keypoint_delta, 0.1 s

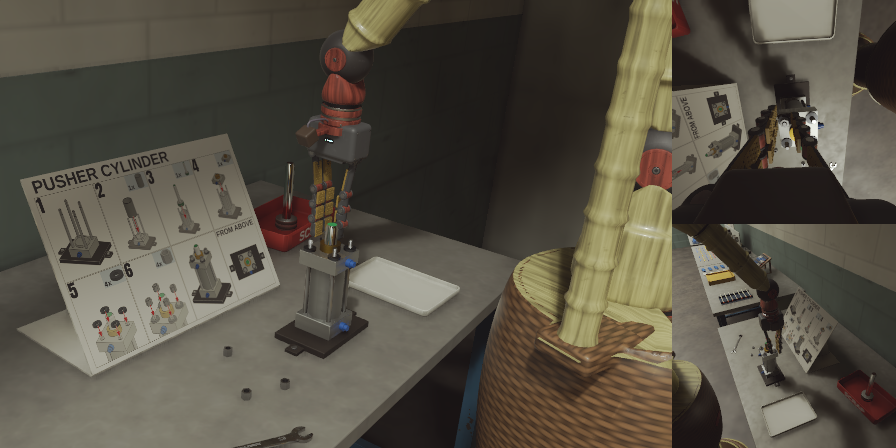R 31 460 1146, -1 100 0, 80 1 -59, 22. Base. Camera 641, 3 37 93, 100 -9 0

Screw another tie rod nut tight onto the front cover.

R500494500 B500500500
